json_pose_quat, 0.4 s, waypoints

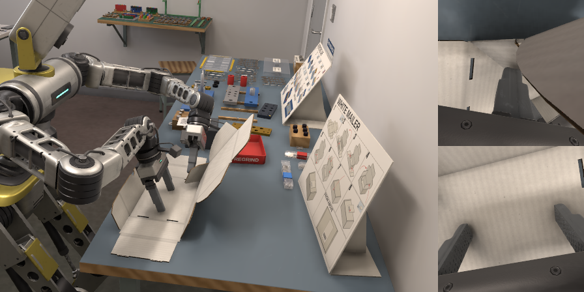R 421 -74 17, 36 0 -93, -1 -100 0, 100. L 471 35 53, -1 -64 -76, -2 -76 64, 0. Base. Camera 654 -1108 677, -8 90 -43, 99 12 7
{"right": {"position": [0.421, -0.074, 0.017], "rotation": [0.001, 0.984, -0.006, 0.181], "gripper": 0.100}, "left": {"position": [0.471, 0.035, 0.053], "rotation": [0.343, 0.939, -0.012, 0.000], "gripper": 0.000}, "base": [0.000, 0.000, 0.000]}

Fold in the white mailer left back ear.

{"right": {"position": [0.421, -0.073, 0.004], "rotation": [-0.001, 0.985, -0.005, 0.173]}, "left": {"position": [0.485, 0.027, 0.043], "rotation": [0.329, 0.944, -0.006, -0.020]}}
